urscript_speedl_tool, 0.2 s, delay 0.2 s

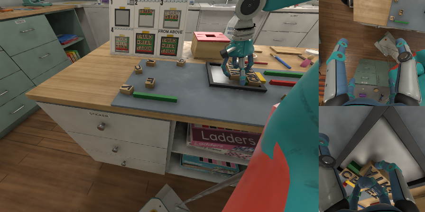R 298 237 424, 20 98 -6, 19 2 98, 68, tips 0 -98 105, 19 0 124, 0 -17 79, -31 0 126. L -322 -265 182, 0 100 0, 74 0 67, 126, tips 0 73 123, 73 0 123, 0 -73 123, -73 0 123. Base. Head -42 45. Camera 275, 0 71 71, 100 0 0

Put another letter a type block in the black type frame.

speedl(in_tool([0.002, 0.001, 0.001, 0.00, 0.00, 0.00]), a=5) # right
rq_move(118) # right
set_thumb([0.000, 0.000, 0.000]) # right
set_index([0.016, 0.000, 0.010]) # right
set_middle([0.000, 0.000, 0.000]) # right
set_ring([0.035, 0.000, -0.001]) # right
speedl(in_tool([0.000, 0.000, 0.000, 0.00, 0.00, 0.00]), a=5) # left
rq_move(0) # left
set_thumb([0.000, 0.000, 0.000]) # left
set_index([0.000, 0.000, 0.000]) # left
set_middle([0.000, 0.000, 0.000]) # left
set_ring([0.000, 0.000, 0.000]) # left
set_base([0.000, 0.000, 0.00])
set_head([0.00, 0.00])
